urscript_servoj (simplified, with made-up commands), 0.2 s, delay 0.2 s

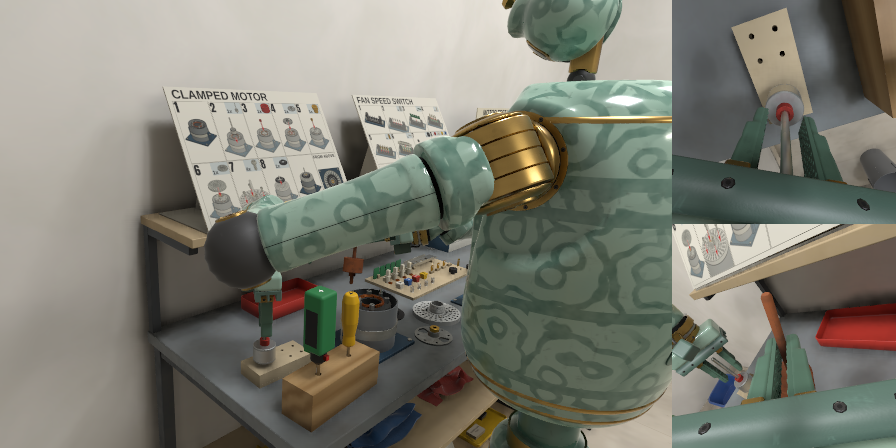R joints 42 36 -74 125 -1 -55 -84, 453 1 230, 76 59 -26, 52 -80 -29, 7. L joints 63 47 -76 98 100 -101 -42, 458 250 107, -1 0 -100, -84 55 1, 32. Torso joints 393. Base. Camera -194 779 548, 65 -71 -27, -73 -68 5
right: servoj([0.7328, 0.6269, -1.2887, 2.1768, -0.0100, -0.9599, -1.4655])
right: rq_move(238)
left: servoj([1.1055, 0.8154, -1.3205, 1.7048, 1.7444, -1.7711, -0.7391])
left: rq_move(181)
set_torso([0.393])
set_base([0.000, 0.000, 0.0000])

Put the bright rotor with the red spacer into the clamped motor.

right: servoj([0.6656, 0.5412, -1.1654, 1.9752, -0.0242, -0.8264, -1.2802])
right: rq_move(255)
left: servoj([1.1044, 0.8159, -1.3212, 1.7075, 1.7419, -1.7711, -0.7368])
set_base([0.000, 0.000, -0.0001])
